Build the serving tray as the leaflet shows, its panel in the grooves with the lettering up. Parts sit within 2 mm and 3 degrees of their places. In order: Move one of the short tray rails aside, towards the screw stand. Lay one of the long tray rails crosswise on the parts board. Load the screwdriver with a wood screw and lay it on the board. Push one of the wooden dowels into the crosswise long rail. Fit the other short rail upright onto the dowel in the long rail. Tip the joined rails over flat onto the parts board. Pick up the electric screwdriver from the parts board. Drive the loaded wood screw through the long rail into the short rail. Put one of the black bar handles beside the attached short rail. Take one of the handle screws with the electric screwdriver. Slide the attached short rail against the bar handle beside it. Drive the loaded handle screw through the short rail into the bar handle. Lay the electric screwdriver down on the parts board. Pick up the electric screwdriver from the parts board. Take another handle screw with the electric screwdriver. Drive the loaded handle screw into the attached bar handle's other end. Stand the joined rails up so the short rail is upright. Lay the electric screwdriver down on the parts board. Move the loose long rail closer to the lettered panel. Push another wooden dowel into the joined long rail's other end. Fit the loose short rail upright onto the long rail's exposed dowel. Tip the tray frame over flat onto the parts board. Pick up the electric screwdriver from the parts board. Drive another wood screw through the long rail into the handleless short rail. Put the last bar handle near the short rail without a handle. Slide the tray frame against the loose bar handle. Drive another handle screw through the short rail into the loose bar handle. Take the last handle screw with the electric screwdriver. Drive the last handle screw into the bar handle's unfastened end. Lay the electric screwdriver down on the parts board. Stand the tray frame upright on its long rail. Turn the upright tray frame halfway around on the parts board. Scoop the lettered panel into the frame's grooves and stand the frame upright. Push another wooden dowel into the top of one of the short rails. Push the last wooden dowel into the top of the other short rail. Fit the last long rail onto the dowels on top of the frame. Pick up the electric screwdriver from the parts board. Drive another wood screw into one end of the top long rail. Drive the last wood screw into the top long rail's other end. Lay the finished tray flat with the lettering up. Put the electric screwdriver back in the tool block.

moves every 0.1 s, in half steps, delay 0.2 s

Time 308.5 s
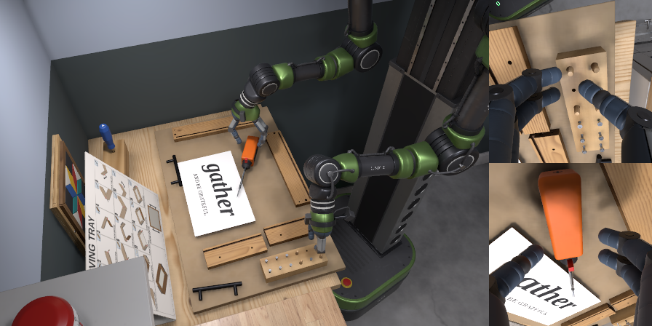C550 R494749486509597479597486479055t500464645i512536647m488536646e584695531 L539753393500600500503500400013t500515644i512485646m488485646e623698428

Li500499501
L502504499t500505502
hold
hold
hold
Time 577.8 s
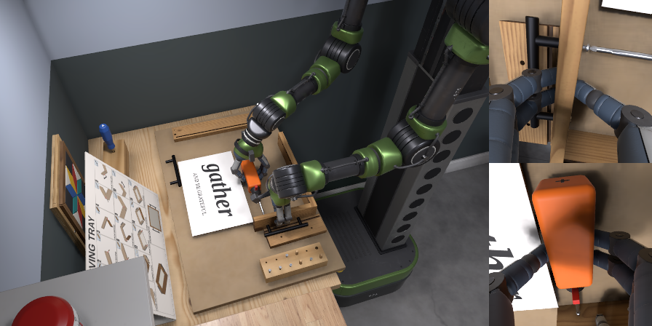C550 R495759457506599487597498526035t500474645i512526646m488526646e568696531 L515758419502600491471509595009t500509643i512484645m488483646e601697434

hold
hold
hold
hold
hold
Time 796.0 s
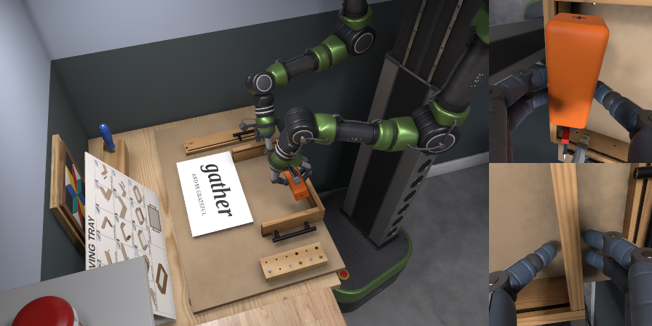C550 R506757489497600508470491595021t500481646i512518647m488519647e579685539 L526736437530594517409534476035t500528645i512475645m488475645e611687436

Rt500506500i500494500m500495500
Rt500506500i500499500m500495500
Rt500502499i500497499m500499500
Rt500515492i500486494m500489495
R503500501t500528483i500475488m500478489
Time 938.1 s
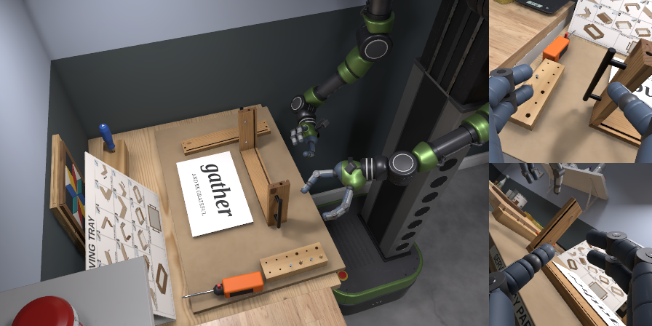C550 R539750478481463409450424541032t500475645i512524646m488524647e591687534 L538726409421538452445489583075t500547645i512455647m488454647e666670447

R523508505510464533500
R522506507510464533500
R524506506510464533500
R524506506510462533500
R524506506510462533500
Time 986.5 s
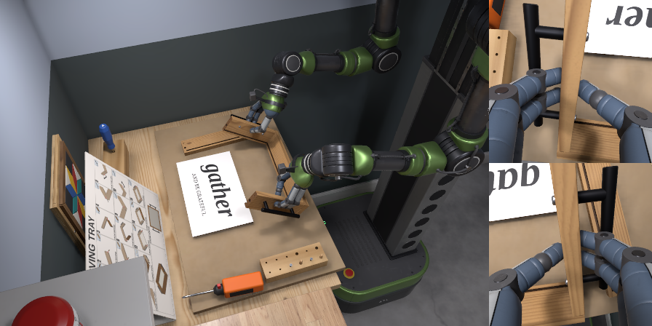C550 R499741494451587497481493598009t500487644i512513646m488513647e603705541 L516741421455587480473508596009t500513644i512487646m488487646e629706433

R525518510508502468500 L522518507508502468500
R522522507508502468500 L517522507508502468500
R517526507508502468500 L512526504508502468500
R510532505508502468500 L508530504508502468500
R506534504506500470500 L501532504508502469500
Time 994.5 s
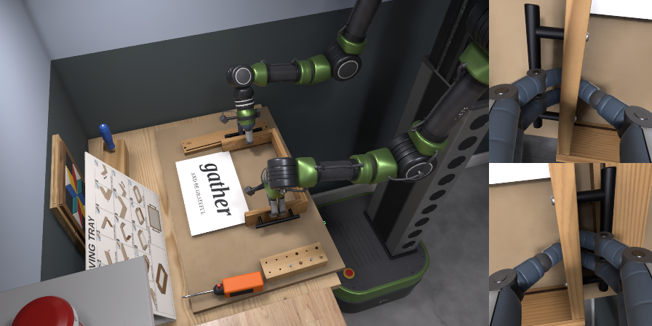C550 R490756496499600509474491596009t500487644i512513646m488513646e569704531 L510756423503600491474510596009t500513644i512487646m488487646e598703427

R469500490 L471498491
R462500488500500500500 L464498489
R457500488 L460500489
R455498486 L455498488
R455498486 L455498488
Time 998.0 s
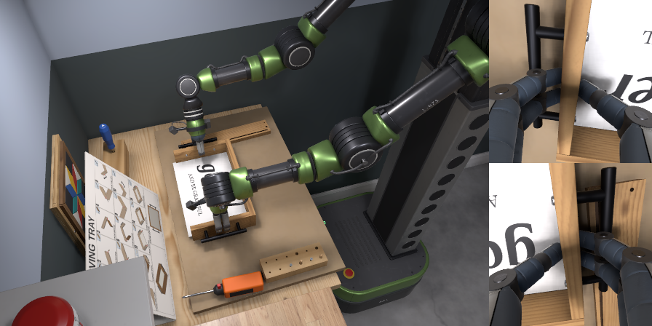C550 R451756485498600508474492596009t500486645i512512646m488512646e530682520 L472756412503600491474510596009t500513644i512487646m488487646e558679417

R507490502498500511500 L507490502498500511500
R513482502496500518500 L514482504496500518500
R522474503494500524500 L522474503494500524500
R532470501493500528500 L535470502493498528500
R542470500492500531500 L543470502492498531500
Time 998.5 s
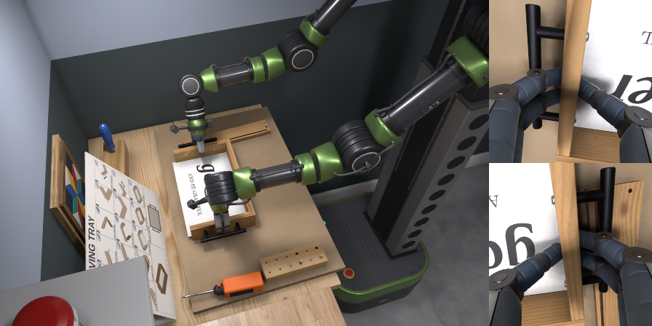C550 R452754485490599506474492596009t500486645i512512646m488512646e537688522 L472754412495599489473509596009t500513644i512487646m488487646e565686419

R550472497492500532500 L553472500492498531500
R557472494492500532500 L558472496490500531500
R563474492492498532500 L566474495490498531500
R568474493492498531500 L570476494491498533500
R571476492492498531500 L575476495492498532500
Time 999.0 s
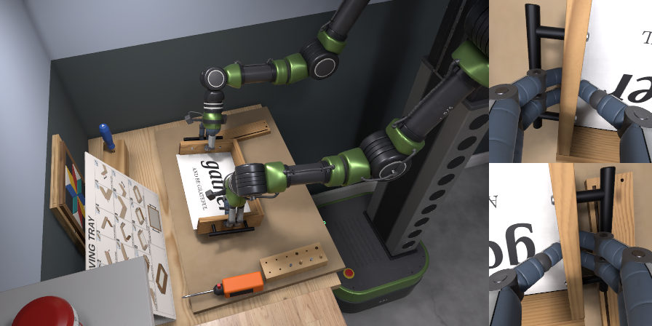C550 R461749485468595500476492597009t500486645i512512646m488512646e558700527 L482749412473595483471509595009t500513644i512487646m488487646e587699423

R574476493490500531500 L576478494492498532500
R574478493491500533500 L577480496490498531500
R574480493491498533500 L575482497490498531500
R570482494492498532500 L573482497490498531500
R566484495492498531500 L568484499490498531500
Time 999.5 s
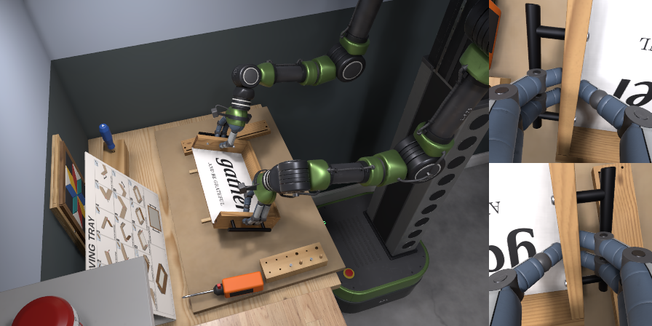C550 R474745483450586494477493597009t500486645i512512646m488512646e581706533 L495745410455586477468508594009t500513644i512487646m488487646e612706428

R559484500492500531500 L562486501490500531500
R552486503490500531500 L554488504490500531500
R546488505491500533500 L547490507492500531500
R541490507491500533500 L539490509492500532500
R537492508491500533500 L538494510492500532500
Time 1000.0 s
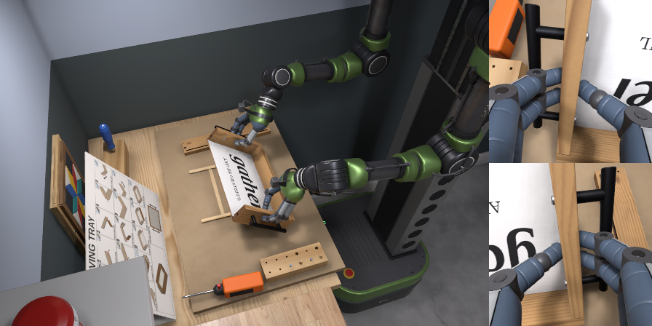C550 R486741483430571488477494597009t500486645i512512646m488512646e600706541 L508741410435571471466507594009t500513644i512487646m488487646e633706434

R535494509491500533500 L536494511491500533500
R535494509490500531500 L536496513490498531500
R538496510492500531500 L536498513490500531500
R538498510492500532500 L534500513490500531500
R535500509491500533500 L534502511491500533500
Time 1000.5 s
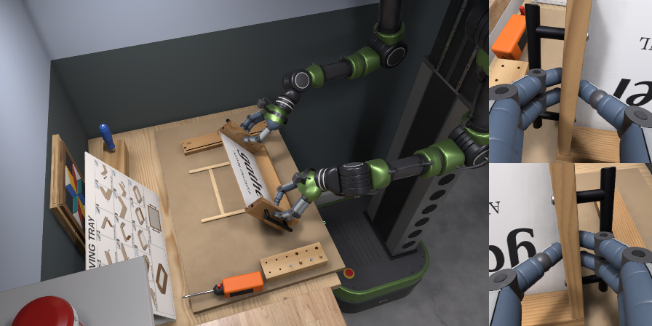C550 R493740485416553484479496598009t500486645i512512646m488512646e613703548 L515740412421552467464505593009t500513644i512487646m488487646e648702439

R535502509491500533500 L534504513491500533500
R535504509491500533500 L536504513492500531500t500470483i500530483
R535504509492500532500 L534506513492500531500
R535508509492500531500 L534508511492500531500
R532510508492500531500 L532510512490500531500
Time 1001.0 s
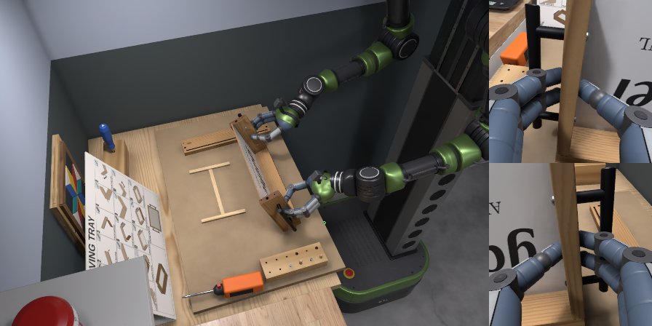C550 R499739486408533481479497598009t500486645i512512646m488513646e622699553 L521740414413533464463503593009t500513644i512487646m488487646e657699441

R531510508491500529500 L531512510491500529500
R527510505493500528500 L527512510492500526500
R524510506494500525500 L522512509494500524500
R518508504495500521500 L518510508495500521500
R516506503494500519500 L515508507496500518500
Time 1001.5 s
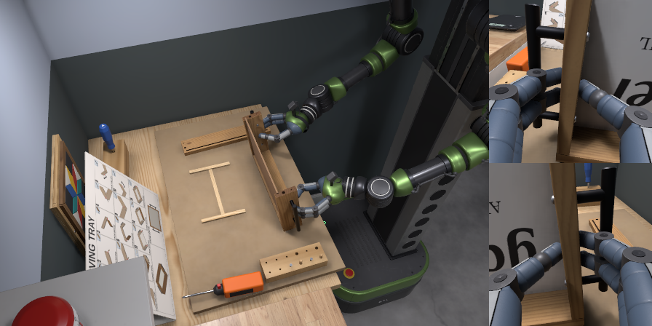C550 R506741488403511480479498598009t500486645i512513646m488512646e624698556 L527741416408511463463501593009t500513644i512487646m488487646e660698442

R511506502495500515500 L512508504496500514500
R509504501496500512500 L508506504498500511500
R504502501 L505504502498500507500
hold
hold
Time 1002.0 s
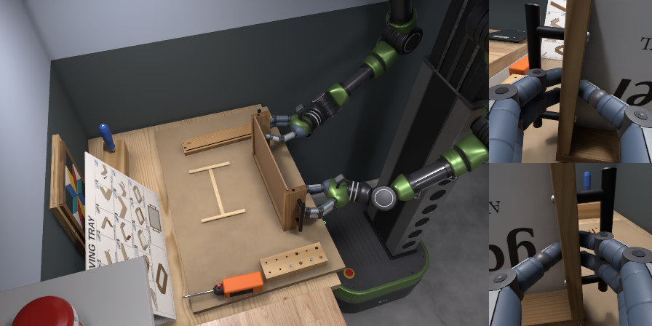C550 R508742489402501480480500598009t500486645i512512646m488512646e623698557 L530742416407501462462500593009t500513644i512487646m488487646e659698442

hold
L500498500
hold
hold
hold
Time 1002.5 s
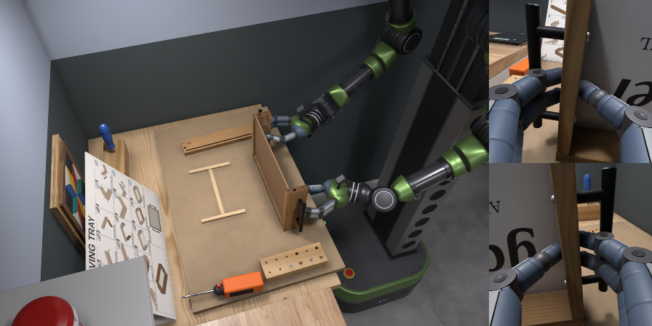C550 R508742489402500480480500598009t500486645i512512646m488512646e623698556 L530742417407500462462500593009t500513644i512487646m488487646e659698442

hold
hold
hold
hold
Rt500531483i500470482m500471484 Lt500471485i500528485m500531482
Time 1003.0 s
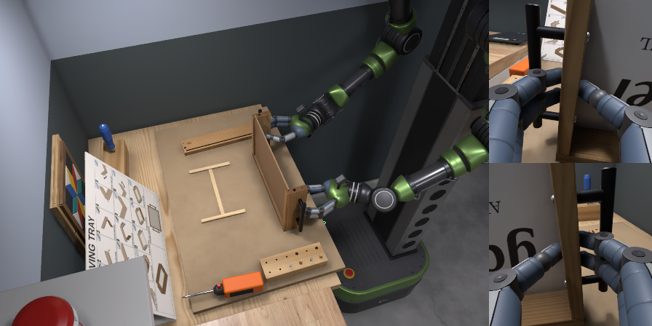C550 R508742489402500479479500598009t500486645i512512646m488512646e623698556 L530742416407500462462500593009t500513644i512487646m488487646e659698442

R500500500t500516494i500484493m500485494 Lt500485494i500514494m500516492
Rt500499500i500500501m500500501 Lt500501500i500500501m500500501
Rt500498500i500501500m500501500 Lt500501500i500498500m500498500
Rt500498500i500502500m500503500 Lt500503500i500498500m500498500
Rt500497499i500503499m500503499 Lt500503499i500497499m500497499
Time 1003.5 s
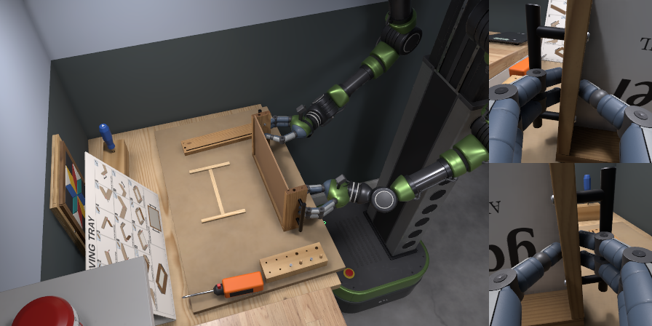C550 R508742489402500480480500598013t500484645i512514647m488514647e623698556 L530742417407500462462500593013t500515645i512485647m488485647e659698442

Rt500492500i500509500m500509500 Lt500508500i500492500m500491500
Rt500491500i500509500 Lt500508501i500492500
Rt500494500i500507500 Lt500506501
Rt500498500
hold
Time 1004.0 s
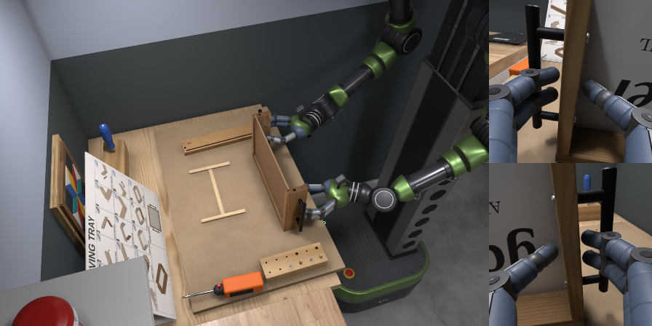C550 R508742489402500480480500598031t500475645i512523647m488523647e623698556 L530742417407500462462500593030t500524645i512477647m488477647e659698442

hold
R518498504502500493500 L522502509
R537498508504500486500 L543502519t500496500i500504500m500505500
R560496513505500477500 L571500526500498494500t500496499i500503499m500504499
R571496515505500473500 L582494526504496486500t500484494i500513496m500514496
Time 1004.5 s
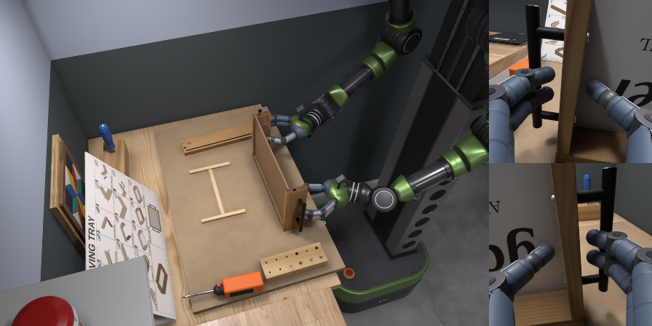C550 R509742489402502480480499598032t500475645i512524646m488524647e624697558 L531743417407500462462500593031t500524645i512476647m488476647e661697442

R569496514506500475500 L566490513506494475500t500496499i500503499m500504499
R555496510505500479500 L538486493509492467500t500486495i500511497m500512496
R532498506504500486500 L513484476511488460500t500506503i500496502m500496502
L501484468512486457500
L496484465512484457500t500509504
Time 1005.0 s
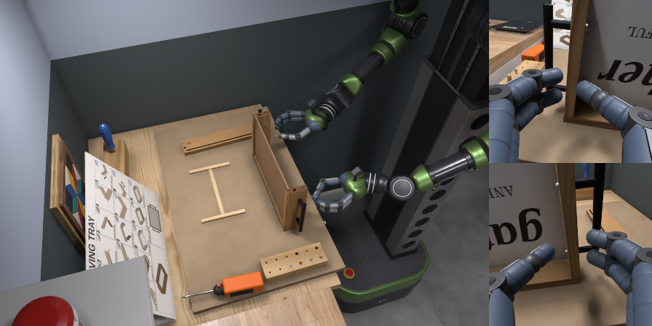C550 R522742492404519480479499598032t500475645i512524646m488524647e629691571 L544741420410515460460502591008t500511642i512486644m488487644e674690444

R500500500 L497484463512484457500
L501486461512482457500
L503490461512482455500
L505494460512480455500
L504496458514480457500
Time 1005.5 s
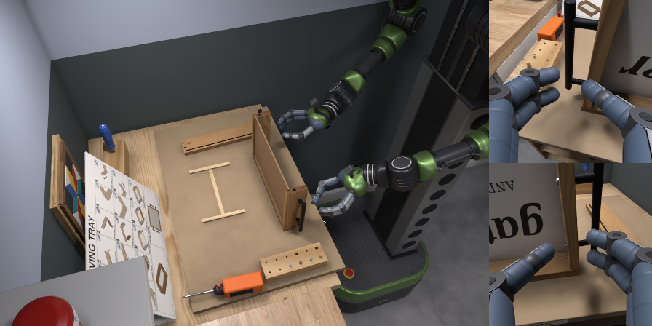C550 R523742492404521480479499598032t500475645i512524646m488524647e629690572 L544739413423544454452508587022t500520646i512481646m488482646e674689446

L505498456514478457500
L505502456515478459500
L507506453516478460500
L507508453518476462500
L507510453521476463500
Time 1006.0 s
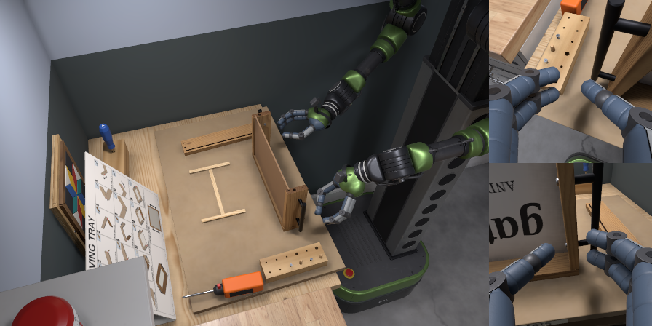C550 R523742492404521480479499598032t500475645i512524646m488524647e629690572 L545739404449571451443516581022t500520646i512481646m488481647e664695446

L507512453521474465500
L505516454524474466500
L504518456525472470500
L500520460529472473500
L500520464531470478500
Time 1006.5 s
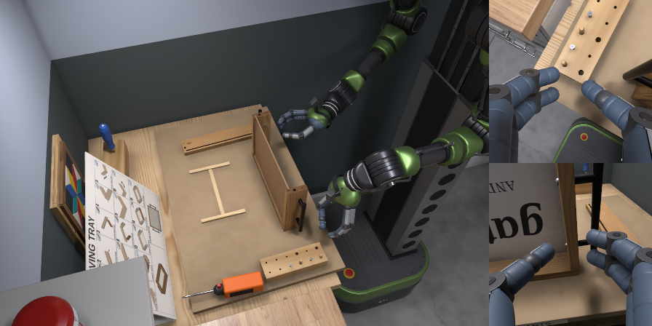C550 R523742492404521480479499598032t500475645i512524646m488524647e629690572 L547742395474586456435518573022t500520646i512481646m488481647e648702444

L495518468532470482500
L492516473533470486500
L486514479535472490500
L484512485536472494500
L483510489535474496500
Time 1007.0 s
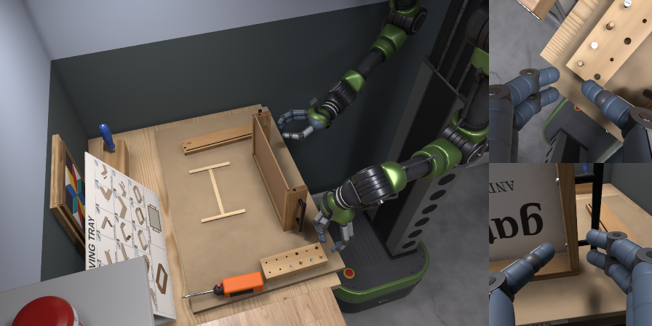C550 R523742492404521480479499598032t500475645i512524646m488524647e629690572 L547746389495596473423513562022t500520646i512481646m488481647e633705438

L485510493533476499500
L486506496527482499500
L489504498522486501500
L496502499513492500500
hold
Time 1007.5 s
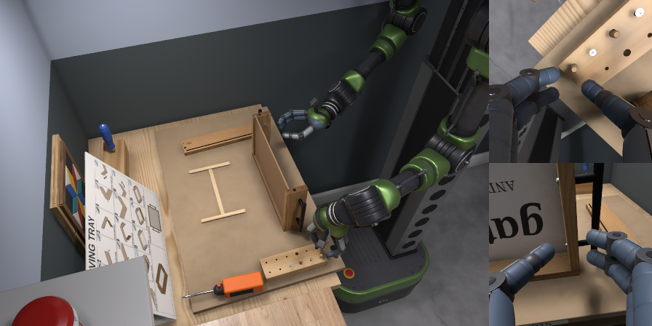C550 R523742492404521480479499598032t500475645i512524646m488524647e629690572 L543749387500600496413502550022t500520646i512481646m488481647e625706433

hold
hold
hold
L500518500t500497500i500503500m500503500
L499536498t500492498i500505499m500505499
L500544500t500498500i500502500m500502500
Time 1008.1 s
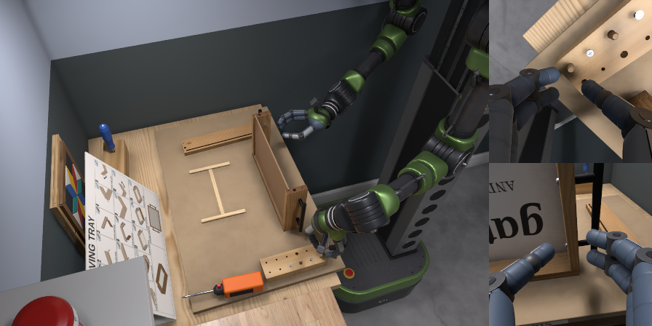C550 R523742492404521480479499598032t500475645i512524646m488524647e629690572 L543749387500600500412500548021t500519646i512481646m488482647e624706433

L500538500t500492497i500506498m500506498
L502524499t500502501i500500501m500499501
hold
L502504499
Lm500499500
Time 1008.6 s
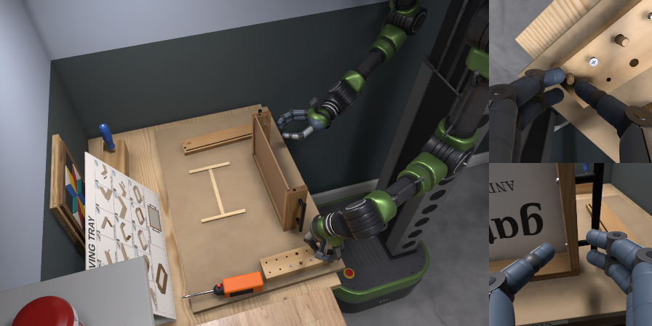C550 R523742492404521480479499598032t500475645i512524646m488524647e629690572 L543756387500600500412500548013t500515645i512485646m488485646e625706433

hold
hold
Lt500501500
Lt500498500i500502500m500502500
Lt500495500i500505500m500505500
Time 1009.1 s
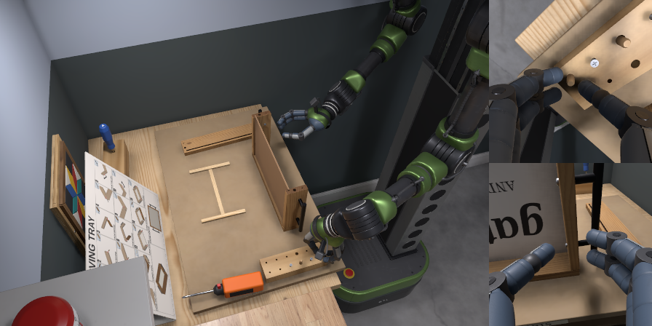C550 R523742492404521480479499598032t500475645i512524646m488524647e629690572 L543757387500600500412500548015t500516646i512484647m488484647e625706433

Li500505500
L501500502t500495500i500505500m500505500
Lt500495500i500505500m500505500
Lt500495500i500505500m500505500
Lt500495500i500506500m500505500
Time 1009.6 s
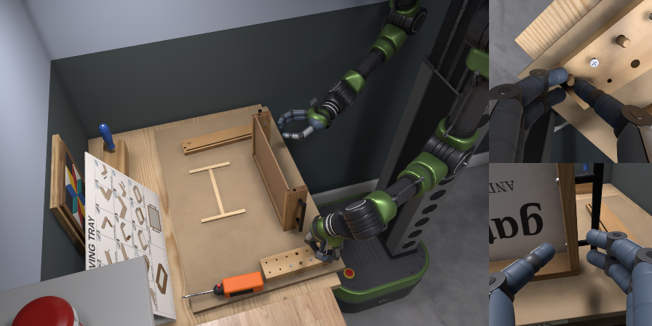C550 R523742492404521480479499598032t500475645i512524646m488524647e629690572 L543757387500600500412500548004t500511646i512490647m488490647e625706433

Lt500498499i500502499m500501499
Lt500495497i500505497m500502498
Lt500492495i500508496m500504497
Lt500491496i500509496m500505498
hold
